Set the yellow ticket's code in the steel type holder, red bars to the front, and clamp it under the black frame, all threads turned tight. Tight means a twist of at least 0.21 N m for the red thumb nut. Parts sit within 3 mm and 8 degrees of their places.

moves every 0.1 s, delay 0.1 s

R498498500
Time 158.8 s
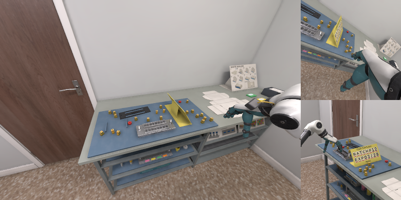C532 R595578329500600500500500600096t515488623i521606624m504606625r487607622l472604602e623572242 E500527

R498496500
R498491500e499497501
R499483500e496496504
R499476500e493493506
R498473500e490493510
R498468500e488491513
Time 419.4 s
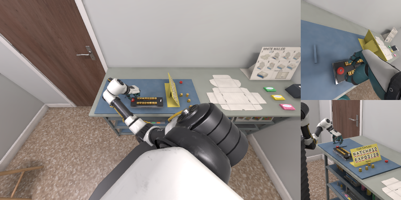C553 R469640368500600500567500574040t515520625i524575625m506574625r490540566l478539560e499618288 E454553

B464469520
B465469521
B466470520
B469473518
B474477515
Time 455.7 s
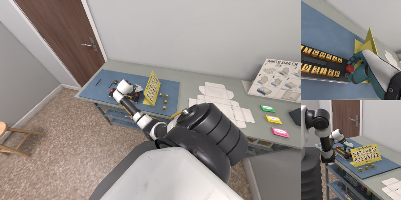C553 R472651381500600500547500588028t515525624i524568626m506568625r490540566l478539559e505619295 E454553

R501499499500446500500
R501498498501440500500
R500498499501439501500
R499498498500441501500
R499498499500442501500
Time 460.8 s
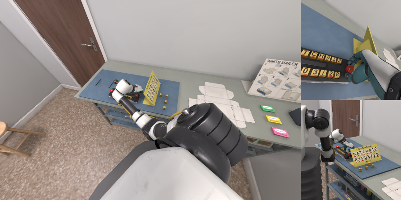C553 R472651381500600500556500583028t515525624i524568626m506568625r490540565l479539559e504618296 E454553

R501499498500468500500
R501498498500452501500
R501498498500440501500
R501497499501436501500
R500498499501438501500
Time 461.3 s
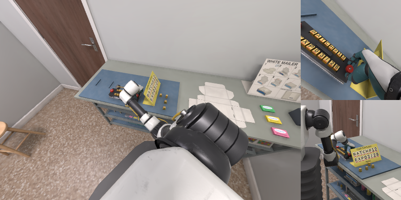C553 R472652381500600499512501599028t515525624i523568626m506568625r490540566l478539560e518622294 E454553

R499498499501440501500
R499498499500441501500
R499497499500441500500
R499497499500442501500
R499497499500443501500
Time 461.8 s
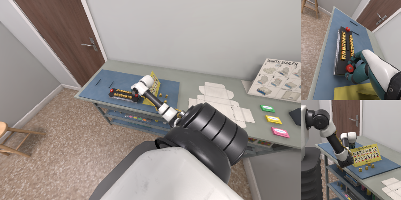C553 R472652381501600500417501556028t515525624i523568626m506568625r490540566l478539560e539616306 E454553

R500498499499443501500
R499497500499442501500
R499497500499443501500
R499497499500444501500
R499498499500446500500
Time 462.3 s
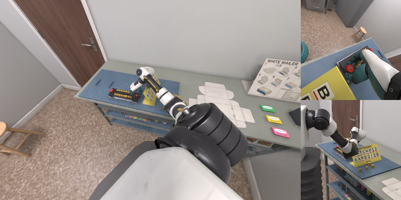C553 R472652381500600500406500466028t515525624i523568626m506568625r490540566l478539560e530605322 E454553

R499498498500453500500t500505500i500494500m500495500
R499497498500464499500
R501497497500477499500t500505500i500494500m500495500
R501497498500489499500t500499500i500500499m500495500
R501497498500500500500t500505499i499495499m500498499
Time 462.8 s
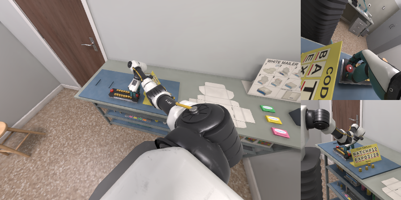C553 R472652381500600500447500415023t515527625i524566626m506564625r490540566l478539560e508593331 E454553

R501498499501510500500t500511497i499493498m500497498r500500497l501501498
R502498499501523500500t500512497m500497498
R501498498500536499500t501511497m500495498r500500497l501501497
R501498498500546500500t502512497i499492498m500494498r500500497
R500498498500553500500t503513496m500493497r500500497l500500498
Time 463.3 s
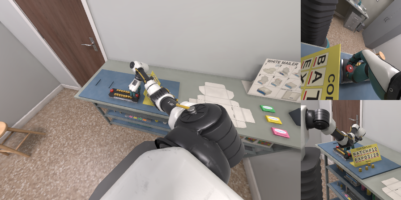C553 R472651381501600500431500428021t514529624i524565626m506564625r490540563l479540557e516598328 E454553

R500498498500556500500t503514496r500500497l500500498
R500498498500558501500i498492497r500500497l500500498
R500498497500557501500l500501498
R500498497500557501500r500501497l500501498
R499498498500557500500
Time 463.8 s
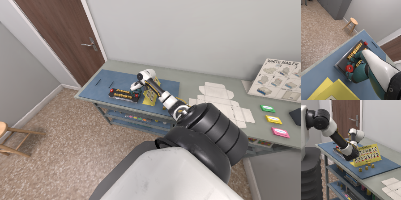C553 R472652381501600499400501509020t514529624i524565625m506564625r490540559l479540554e539610315 E454553

R499498498501559500500l500501498
R499498498501559500500
R499498498501559500500r500501499l500501498
R499498499500561499500
R499498499500563499500
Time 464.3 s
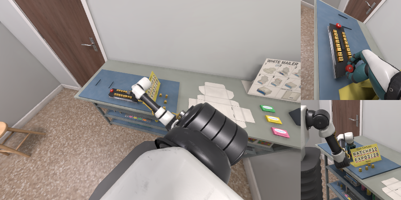C553 R472652381499600499449500586020t514529624i524565625m506564625r490541557l478542551e532621298 E454553

R499498499500564499500t503514496r499501499
R499498499501562499500
R499497499501549499500
R499497499501533499500t502510497i499494498m500495498
R499497499500517499500t501504499i500498499m500498499
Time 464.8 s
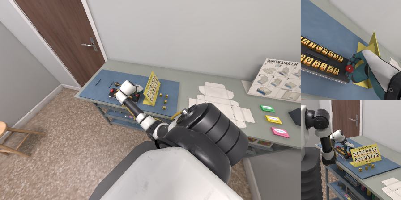C553 R472652381499600500543501590020t515529624i524564625m506564625r490542556l478542551e508620294 E454553

Rt500499500i500501500m500501500
R499497499t500497500i500504500m500503500
Rm500503500
Ri500502500
Rr500499502l500499501
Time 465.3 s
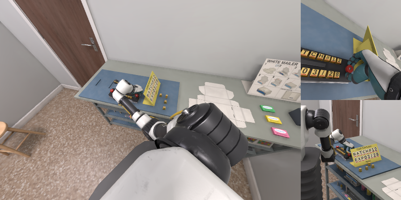C553 R472651381500600500556500583026t515526624i524567625m506566625r489542556l478542551e504618296 E454553

Rm500501500l501497503
Rr500499506l500499504
Rr500499504l501498504
Rl501499505
Rr501498503l500500503
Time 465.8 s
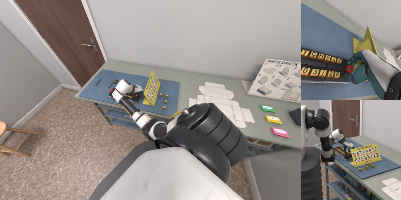C553 R472651381500600500556500583028t515525624i524568625m506568625r490541561l478540555e504618295 E454553

R500498499500496500500r500499503l500501503
R500498499500488500500r500500502l500500502
R500499499500475500500r500500502
R500499498500459500500r500500502
R501498498500447500500l501500501
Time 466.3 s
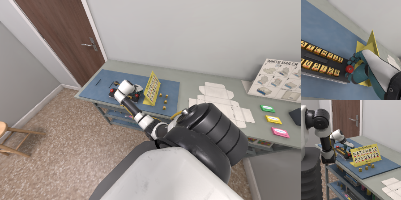C553 R472651381500600500543500590028t515525624i524568625m506568625r490540564l478539559e507620294 E454553

R501497498501442501500r500501501
R500497498501442501500
R499498498500442501500
R499497499500442501500
R499497499500441501500
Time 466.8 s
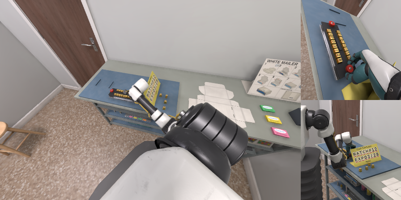C553 R472651381500600500447501585028t515525624i524568625m506568625r490540566l479539560e529622297 E454553

R500497499500441501500
R500497499500443501500
R500497499500444501500
R499497499499444501500
R499497500499444500500
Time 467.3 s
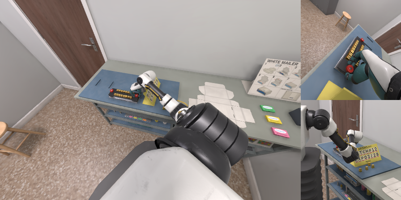C553 R472651380501600500400501507028t515525624i524568625m506568625r490540566l479539560e540611314 E454553

R499497500499443500500
R499497499500447500500t500504500i500496500m500495500
R499497498500458501500
R500497498500473500500t500504500i500496500
R501497498500488500500t500499500i500495500m500501500
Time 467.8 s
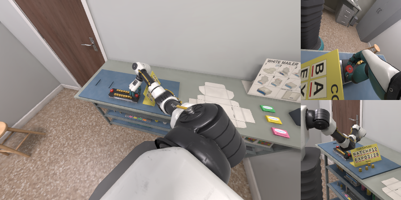C553 R472651380500600500426500432023t515527625i524565625m506565625r490540566l479539560e520601327 E454553

Rt500503499i499499499m500498499
Rt501516496i498494498m500493497r500500498l500500498
R501498499500503499500t502524493i498491497m499489496r500500497
R500498499500510500500l501500497
R500498498500522500500i499490497m500488496r500500497
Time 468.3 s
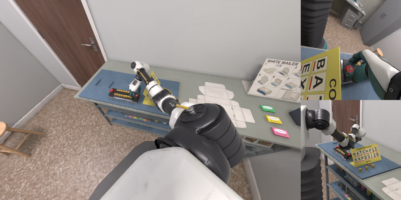C553 R472651381500600500429500429020t516529624i523564625m506564625r490540564l479539558e517599328 E454553

R500498498500538500500t502522493i498489497r500500497l501500497
R500498498500551500500t502523492
R500498498500556500500t502526490i498488496m499487494r500500497l500500498
R499499498500557500500t503530488i498486495m499484493l500500498
R499499498500556500500t504529488r500501497l500500498
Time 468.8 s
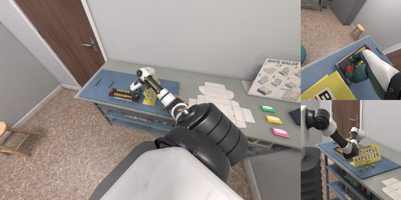C553 R472651381501600499400501492019t514530624i524563625m506564625r490540560l479540555e535607320 E454553

R499499499501557500500l500501498
R499499499501557500500t505529488l500501498
R499499499501558500500r499501499
R499499499500559500500
R499499500500559499500
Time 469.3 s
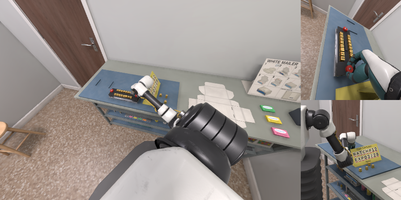C553 R471651381499600499434500575019t513530624i524563625m507565625r490541557l479541552e538618303 E454553

R499499500500559499500t508529488r500501499l500501499
R500498500500556498500
R500498500500544499500
R501498500500530499500t513529489m498482492r500501499
R502498499500516499500t516529489i497489496
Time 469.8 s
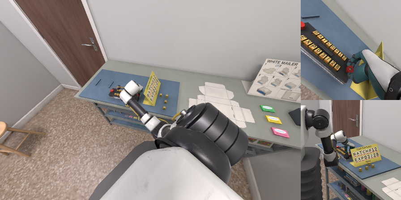C553 R472651381499600500513500599017t507530623i524560624m508565626r490542556l478542551e516622293 E454553

R502498499t518530488i497490496
hold
Rt519530488
Rt516529489
Rt509514497i499495499m499491497
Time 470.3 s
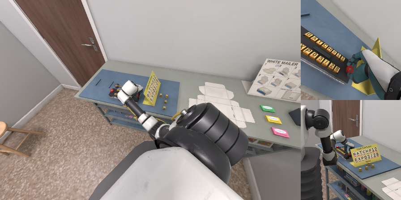C553 R471651381500600500522500598018t508530623i524561624m507565626r490543556l478542551e512621293 E454553

Rt499500500i500499500m500501500
Rt499498500i500502500m500502500
Rt500496500i500504500m500504500
R501498498500500500500t503493500i500508500m500507500r500499502l500499502
Rt506494500i500509500m500504500r500499503l500499503
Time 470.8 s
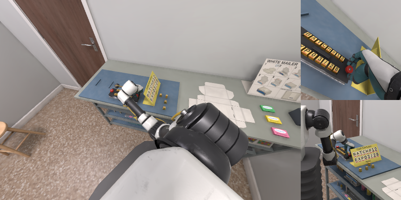C553 R472651381500600500522500597023t507527624i525563625m507567626r490543556l478542551e512621293 E454553

Rt506497500i499506500r500498507l501497504
Rl501499505
Rt503501501
Rr500500502l500500503
Rr500500502
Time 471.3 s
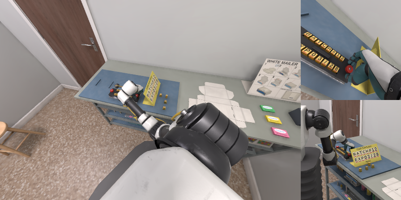C553 R472651381500600500522500597034t514522624i524571625m507571626r490540563l479540557e512621293 E454553

Rr500500502l500500502
Rr500500502
R500499499500498500500t500501500m500499500
R500499499500491500500t501508499i499498500m499496499
R500499499500482500500t500503500i500497501m500497500
R500498499500468500500t501509498i500497500m500495499r500500499
R500498499500459500500t501514496i499494499m500493498r500500497l501500497
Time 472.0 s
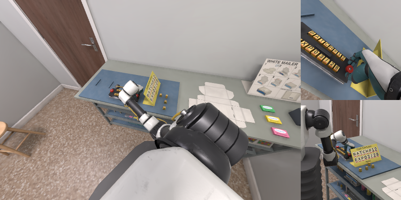C553 R472651381500600500515500599029t515526624i524570625m506569625r490540566l478539559e515622293 E454553

R501497499501462500500t502523492i499490497m499489496
R501497499501472501500t502528489i498488496m499488494r500500497
R499497500501485501500t500526490m500488495r500500497l500500498
Rt498526490i499488497m500487495l500500498
Rt496526490r500500497l500501498
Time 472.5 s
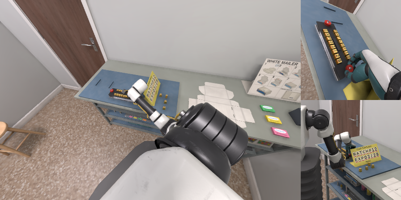C553 R472651381500600500462500592019t520531623i523565624m505565624r490540562l479539556e528622296 E454553

Ri499489497r500500497l501501498
Rt495527489l500501498
hold
Rr500501498l500501498
R500497500500502500500
R500497500500508500500
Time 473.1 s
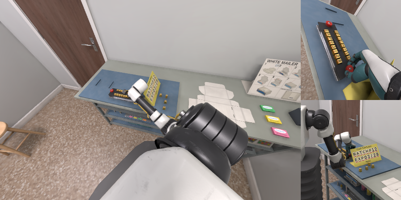C553 R471651381500600500461500592019t519531624i523564625m505565625r490540558l479541552e528622296 E454553

R499497500500516500500t495527489r499501499
R499497500500522500500
R499497500500525500500
R500498501500526499500r500502499l500500499
R501497501501526499500
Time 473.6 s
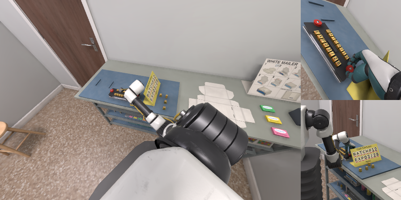C553 R471651381499600499486500599019t514531624i523564624m506566625r490542556l479542551e521623294 E454553

R501497501501525499500
R502497501501521499500t504527489i499492497m500485493
R503497501500514500500
R503497500t509527490i499494498
hold
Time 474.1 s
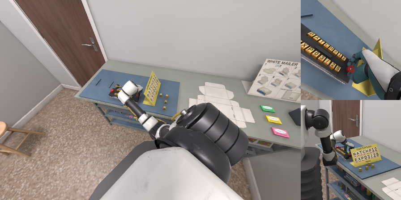C553 R471651381499600500520500598019t508531623i524561624m507567625r490543556l478542550e513622293 E454553

Rt509528489m498484494
Rt508526490m498485494
Rt504513496i499497499m499493497
Rt499500500i500501500m501500500
Rt499497500i500503500m501502500
Rt499496500i500504500m501504500
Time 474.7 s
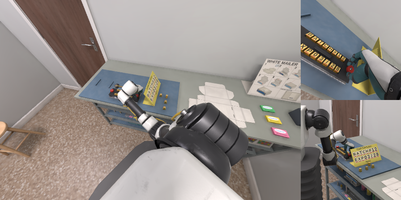C553 R471651381499600500521500598022t511528624i524562624m508567625r490543556l478542550e512622293 E454553

Rt499497499i500504500m500505500
Rm500501500
Ri500501500
Rt502498501i500501501m499499500r500498504l501498502
Rt503498501i500502501l500498505
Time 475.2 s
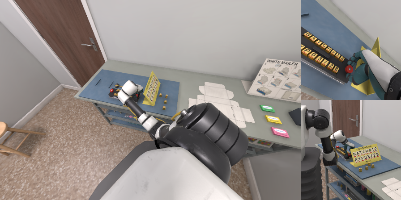C553 R471651381499600500522500598029t510525623i524567624m508570625r490543556l478541550e512621293 E454553

Rt504498501i500503501r500498507l500499504
Rr500500504l500499506
Rr500500504
Ri500501500r500500502l501500504
R500497499t501497500i500504500m499504500r500500502l501500502
